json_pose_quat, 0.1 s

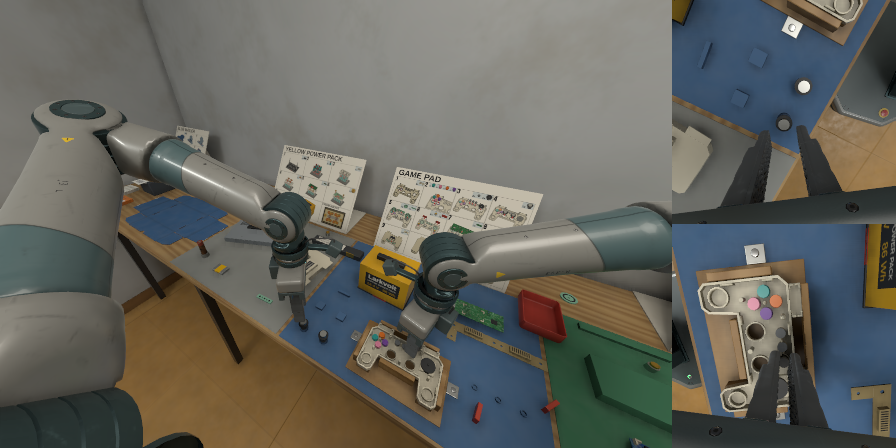R 438 -27 45, 0 0 -100, 91 -40 0, 11. L 408 236 80, 0 0 -100, -90 -44 0, 31. Base. Camera 137 34 545, 77 31 -56, 38 -93 0
{"right": {"position": [0.438, -0.027, 0.045], "rotation": [0.001, 0.838, 0.546, 0.002], "gripper": 0.011}, "left": {"position": [0.408, 0.236, 0.080], "rotation": [0.001, -0.848, 0.530, -0.001], "gripper": 0.031}, "base": [0.000, 0.000, 0.000]}

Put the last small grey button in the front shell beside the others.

{"right": {"position": [0.439, -0.028, 0.044], "gripper": 0.026}, "left": {"position": [0.409, 0.234, 0.070]}}
